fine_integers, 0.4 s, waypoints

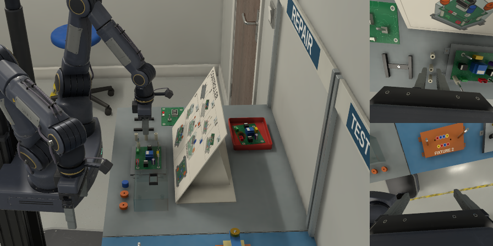R 251 -497 1066, 0 0 -100, 0 -100 0, 110. L 336 111 899, 0 0 -100, 11 -99 0, 22. Base. Camera 596 -1493 2002, -6 83 -55, 100 7 0
25082,-49714,106556,-31414,5,-13,11000,33633,11108,89915,31367,1745,-68,2223,0,0,0

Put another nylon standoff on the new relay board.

25075,-49718,106555,-31418,4,-24,11000,33613,11145,86740,31364,1864,112,2223,25,-16,-4
